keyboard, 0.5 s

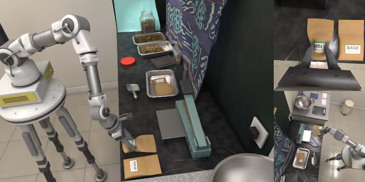R -97 779 579, 42 91 3, 6 0 -100, 36. Camera 798, -6 63 78, 100 10 0

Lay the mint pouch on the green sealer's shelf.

> r26 z3
